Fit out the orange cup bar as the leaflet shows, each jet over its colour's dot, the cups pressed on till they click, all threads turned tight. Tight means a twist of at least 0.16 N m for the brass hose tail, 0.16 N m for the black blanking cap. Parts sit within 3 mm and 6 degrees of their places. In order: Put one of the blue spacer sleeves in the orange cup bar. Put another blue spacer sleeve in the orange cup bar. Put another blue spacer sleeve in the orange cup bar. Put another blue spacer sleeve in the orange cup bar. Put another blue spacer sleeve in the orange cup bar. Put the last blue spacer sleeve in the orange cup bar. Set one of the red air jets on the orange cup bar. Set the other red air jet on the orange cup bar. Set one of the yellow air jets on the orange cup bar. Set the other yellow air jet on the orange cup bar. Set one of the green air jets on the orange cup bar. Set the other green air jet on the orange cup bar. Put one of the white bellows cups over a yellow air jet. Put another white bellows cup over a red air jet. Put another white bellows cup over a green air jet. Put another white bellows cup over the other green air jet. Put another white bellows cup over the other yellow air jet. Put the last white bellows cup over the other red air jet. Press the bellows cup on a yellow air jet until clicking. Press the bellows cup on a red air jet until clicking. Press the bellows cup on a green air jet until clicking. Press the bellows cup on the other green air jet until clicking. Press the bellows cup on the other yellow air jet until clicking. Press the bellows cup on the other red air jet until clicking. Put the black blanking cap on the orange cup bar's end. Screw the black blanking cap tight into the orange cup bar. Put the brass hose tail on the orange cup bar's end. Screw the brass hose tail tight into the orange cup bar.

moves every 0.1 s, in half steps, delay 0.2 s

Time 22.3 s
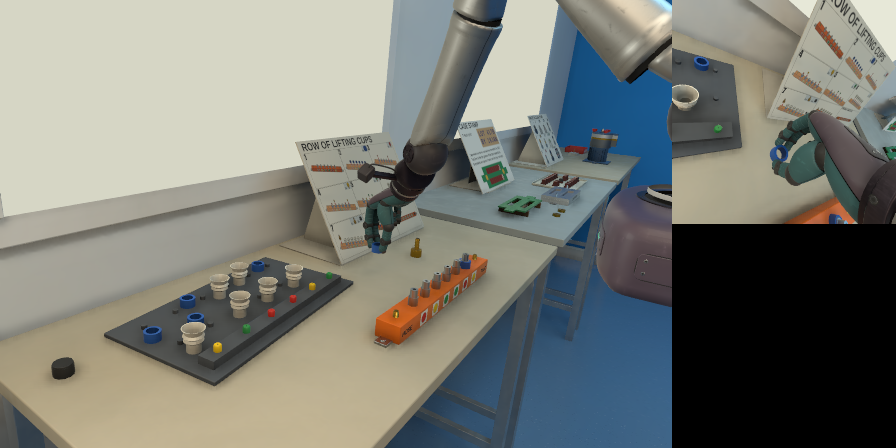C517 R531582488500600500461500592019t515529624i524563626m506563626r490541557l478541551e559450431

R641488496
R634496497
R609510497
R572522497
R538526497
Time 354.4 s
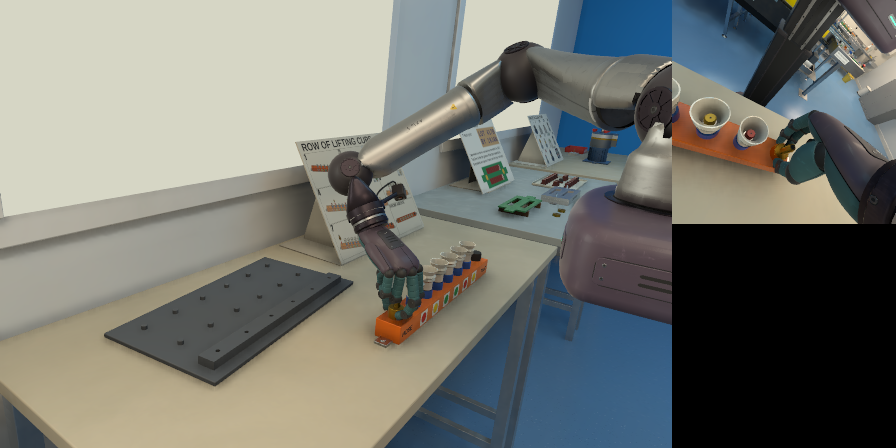C517 R532591434500600500560500420019t515531624i524566625m505564625r490540563l479539557e585494471

R504498499500568500500m499486494r500500497l500500498
R503498498500552500500
R503498498501548502500r500501498l500501498
R503498498501546502500t504523492i498489497m500488495
R503498498500550500500t502512497i499494499m500494498
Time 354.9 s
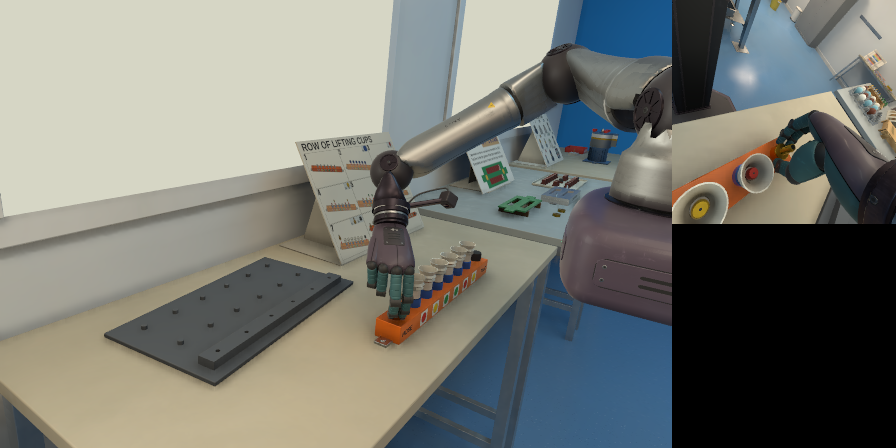C517 R532591435500600500496500400018t514531624i524566625m506564625r491540558l479539553e603493472

R503498498500556500500t499500500i500499500m501500500r500499501l500499501
Rt500498500i500502500m500502500e534492495
R502498499501500502500t500496500i500504500m500504500
R502498499500450500500t501496500i500505500m500504500
R499500498500406500500
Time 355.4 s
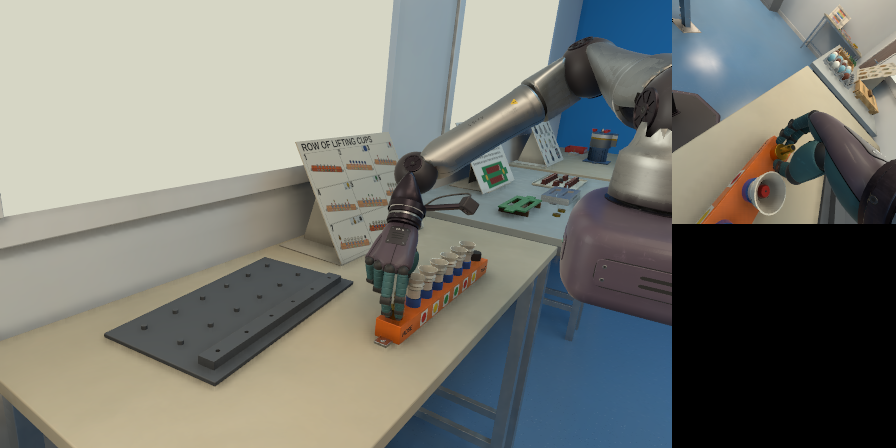C517 R532591435500600500461500408022t513529624i524567625m506566626r491540558l479539553e612490471

R499500498500380500500i500499500
R496498498500366500500t501498500i500498500r500500502l500500503
R498498497500362500500t501498500i500499500r499501505
R498498497500360500500l501499503
R498498497502360499500r500500503l500500502
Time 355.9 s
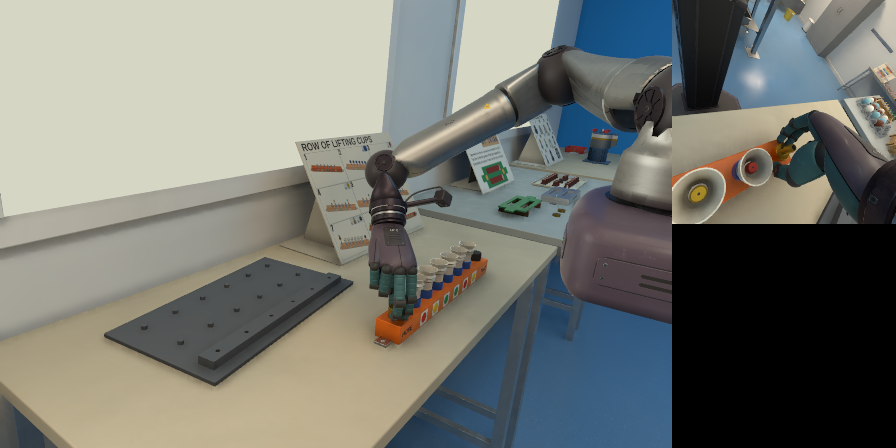C517 R532591435499600500520500402029t514525624i524569625m506570626r491539559l479539554e598495473

R499498498502360499500r500500502l500500502e391490473
R499498496502360499500r500500502l500500502
R502498496502360499500
R502498496502372499500t500505500i500495500m500494500r500500502l501500502
R500498497502394499500
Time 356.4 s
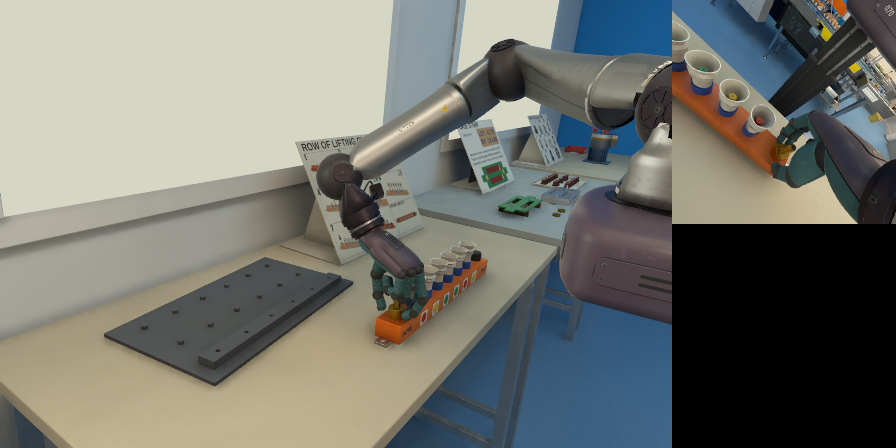C517 R532591434499600499593501464031t515524624i524570625m506570626r490540564l478539558e574493468

R502498499502426499500i500495500m500494500e472486486
R502498499t500504500i499500500m500499500
R500498500500484500500t500504500
Rt500503499i499496499m500496498
Rt501513496i499490497m500490496r500500498l500500498
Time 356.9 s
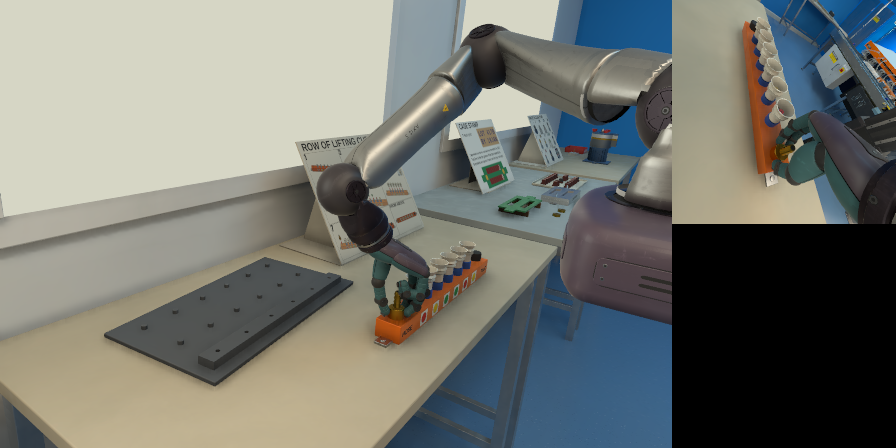C517 R532591434500600500594500534022t515529624i524567626m506565626r490540566l479539560e564489464

Rt502522492i499485496m500485494r500500497
R502498499500504500500t503525490i498484495m500485493r500500497l501500497
R500498500501522502500t503525490m500485494r500500497l501501497
R500498500501548502500r500500497
R500498500501584502500r500500497l500500497
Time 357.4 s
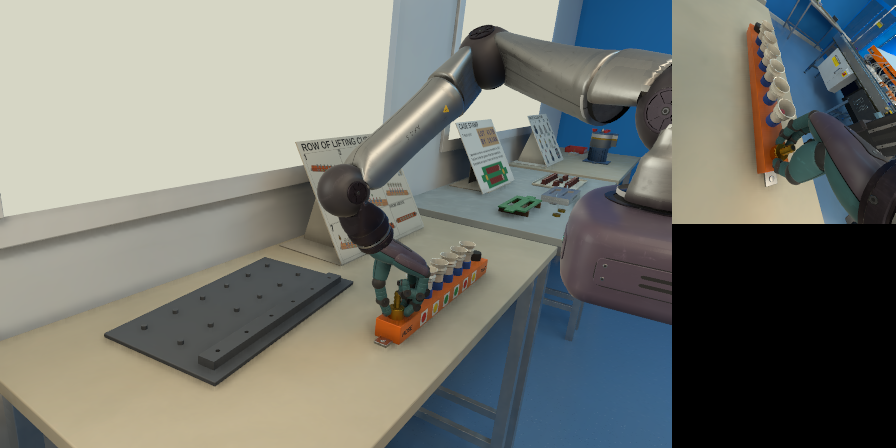C517 R532591434501600500594500534018t515531624i524565625m506564625r490540563l479539557e564489464

R500498503500612500500t503525490r500500497l500500498
R500498503500632500500
R500498503498638501500r500501497l500501498e588524532
R502498503500640503500
R502498503500642503500
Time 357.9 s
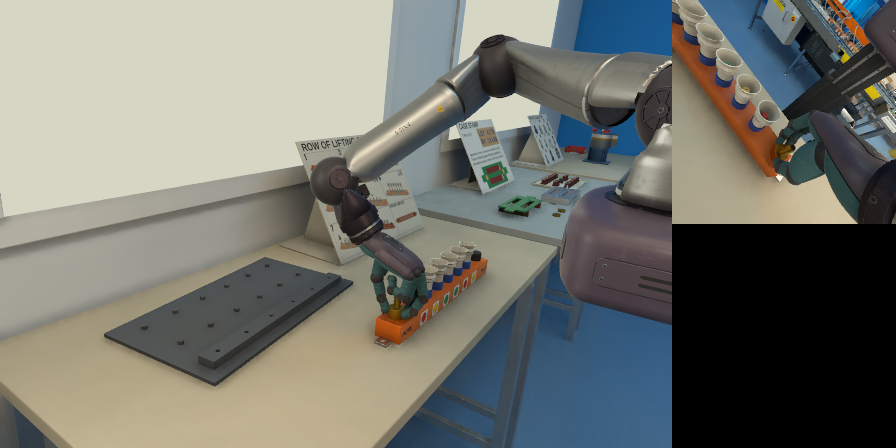C517 R532591434501600500595499469018t514531624i524565625m506564626r490540559l479539554e571493467

R504498502500642500500r499501499l500501499e625510523
R504498502500642500500
R503498500500642500500
R503496500500638500500t503520493i498489497m499489495r500501499
R502496499498620501500t503507498i499497499m500496498r501500500
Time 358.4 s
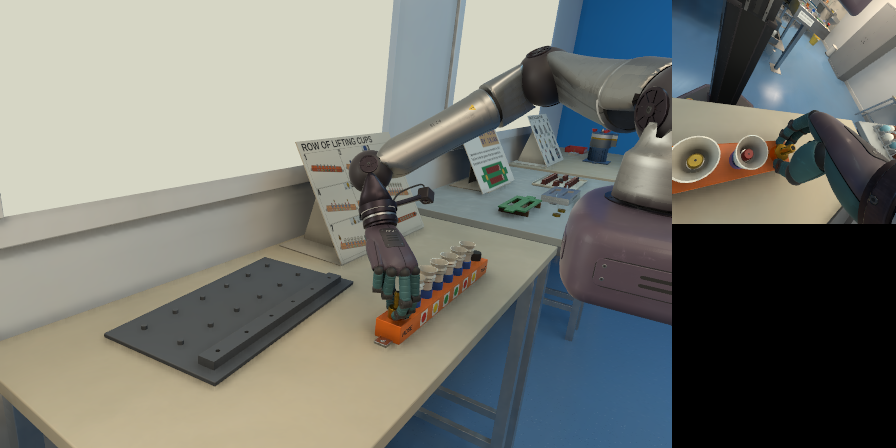C517 R532591435500600500515500401018t512531624i524564625m506564626r490541557l478541552e599495473

R502496499498594501500t504499500i500502500m500501500
R502496499500552503500t505496501i500505500m500503500r500499500
R503498498500516500500t505495501i500506500m500504500
R502498499500492500500t503494500i500506500m500505499r499500503l501498502
R502500499500482500500i500502500r500499504l500498506
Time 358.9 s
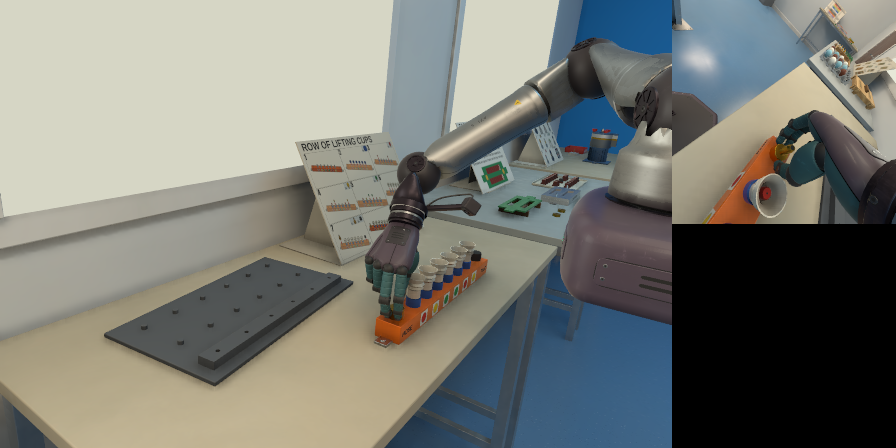C517 R532591435500600500459500409024t513528624i524568625m506567626r490541557l478541552e612491471

R500498500500478500500t501498500m500502500r500501505
R502498499500472500500r500500505
R500498497500440500500m500499500r500500504
R499500498501404502500r500499503l501500502
R498500497500376500500r500500502
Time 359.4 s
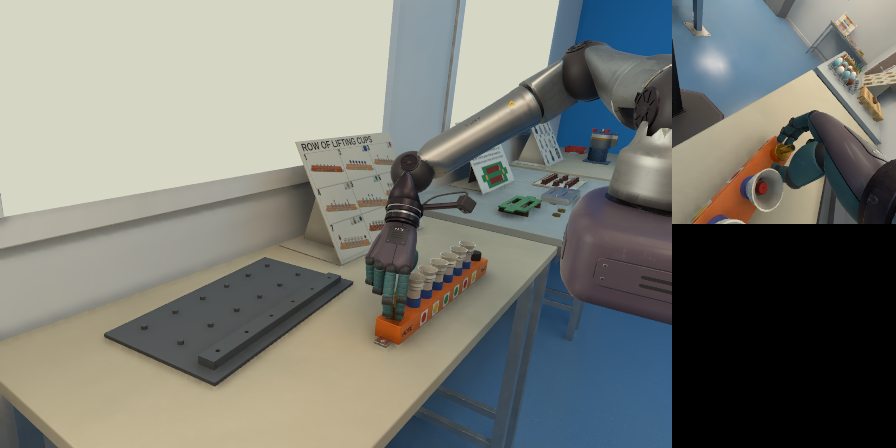C517 R532591435500600500472500404033t515523624i524571625m506571626r490541563l478539557e610492472

R499500498500366500500
R498498497500362500500e373510489
R498498497502362499500
R498498497502360499500
R500498497502360499500
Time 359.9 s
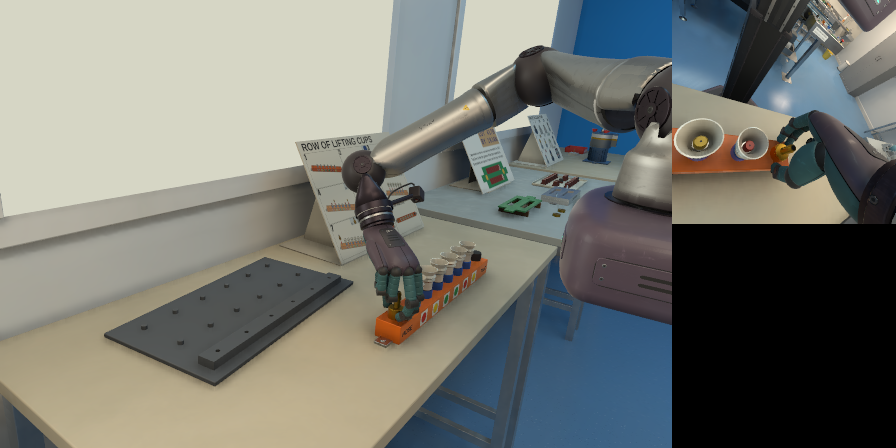C517 R532591435499600500557500418032t515524624i524571625m506570625r490540566l479539559e590495472

R500498497502360499500e408480468
R502498496502364499500t500504500i500496500m500495500
R502498496502384499500
R502498499502414499500t500504500i500496500m500495500
R502498499502468499500t500503500i500496500m500499500
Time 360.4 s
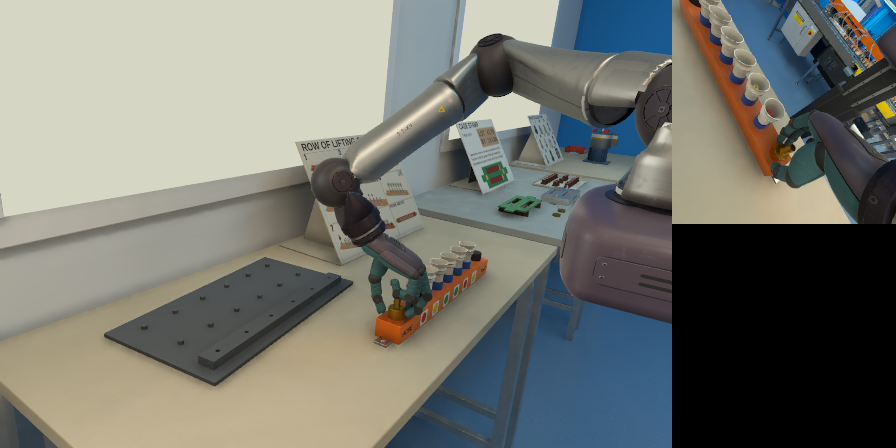C517 R532591434500600499600500503028t515525624i524569625m506568625r490540566l479539559e569492466

R501498502500520500500t500503500i499500500m500501500e508508504
R500498503500574500500t500503500m500501500
R501500502500608500500t500504500
R501500502500630500500t501508498i499493499m500494498r500500499e568528529
R503500500500636500500t502518494i499489497m499489496r500500497l500500498
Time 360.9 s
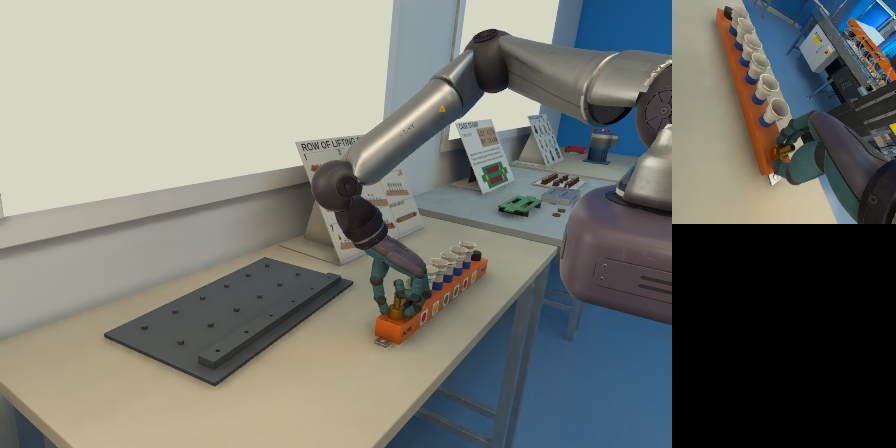C517 R532591434500600500600500505023t515529624i523568625m506567626r490540566l479539559e566491465

R504498502500638500500t504526490i499485496m499485494e605524532
R503498500498634501500t504522491i498488496m499486494r500500497l501500497
R502498499500490500500t508524490i497488496m500486494r500500497
Rl501501498
Rt513525491r500500497l500500498
